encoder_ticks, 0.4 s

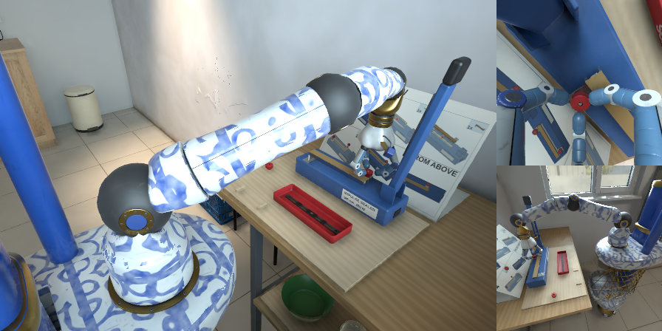R joints 23 67 54 55 -49 77 -93, 675 -11 844, 0 0 -100, -39 92 0, 29, tips 0 -22 133, 19 11 133, -19 11 133. Torso joints 479. Base. Camera -44 -425 1355, 50 68 -54, 80 -60 -1
2306,2815,2657,2677,1485,2920,990,29,0,-22,133,19,11,133,-19,11,133,479,0,0,2048

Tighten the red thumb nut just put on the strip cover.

2305,2815,2656,2676,1485,2920,992,18,0,-17,133,14,8,133,-15,9,133,479,0,0,2048
